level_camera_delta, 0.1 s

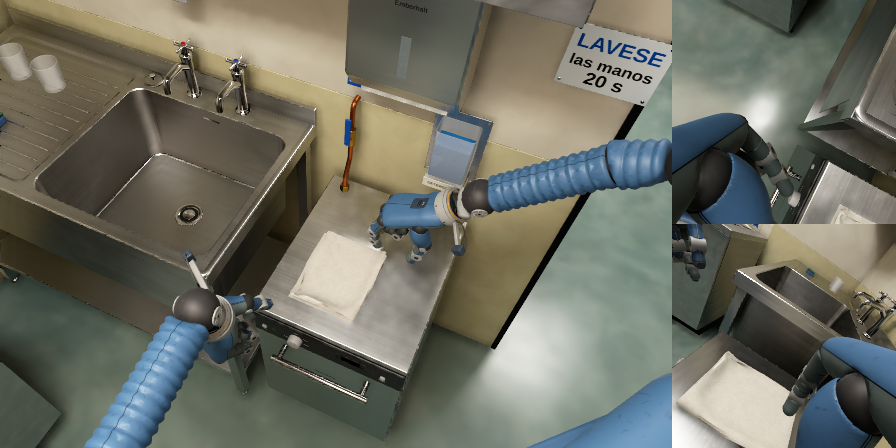R 182 1179 811, -6 100 3, -91 -7 42, 43, tips 26 27 198, 26 123 200, 11 70 120, -18 65 107. L -159 1151 602, 59 59 55, 56 -79 26, 21, tips 27 -42 198, 37 -108 200, 3 -70 119, -18 -65 106. Camera 1335, 2 80 60, 100 -2 0

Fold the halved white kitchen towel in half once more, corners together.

done
